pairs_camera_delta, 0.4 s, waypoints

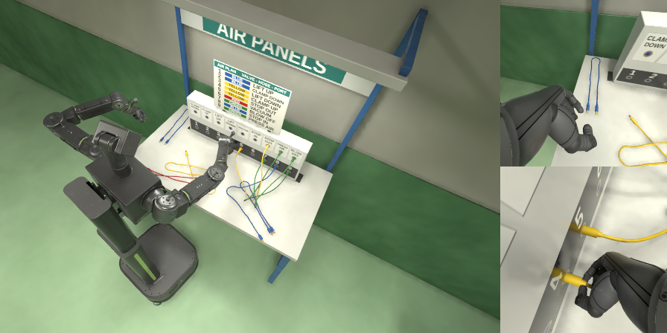R -155 -131 1735, -39 -29 87, 51 72 47, 0, tips 14 31 89, 16 45 91, 5 37 54, -8 35 48, -18 34 43. L -601 -262 1535, 45 74 50, 14 50 -86, 13, tips 14 -21 90, 14 -57 91, 5 -37 62, -8 -33 55, -18 -32 50. Base. Camera 2212, 10 -58 -81

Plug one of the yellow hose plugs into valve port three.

R: position x=+3 y=+0 z=-5 rotation rx=+0.3 ry=+0.0 rz=-0.3 thumb thumb_x=+2 thumb_y=+5 thumb_z=-3 index index_x=+1 index_y=-4 index_z=-3 middle middle_x=+0 middle_y=+0 middle_z=+3 ring ring_x=+0 ring_y=-1 ring_z=+2 little little_x=+0 little_y=+0 little_z=+2 | L: position x=+20 y=+10 z=+18 rotation rx=+1.5 ry=+0.6 rz=+1.1 grip=-1 thumb thumb_x=+0 thumb_y=+0 thumb_z=+0 index index_x=+0 index_y=-1 index_z=+0 middle middle_x=-1 middle_y=+0 middle_z=+0 ring ring_x=+0 ring_y=+0 ring_z=+0 little little_x=+0 little_y=+0 little_z=+0 | base forward=+0 left=+0 turn_left=+0.0
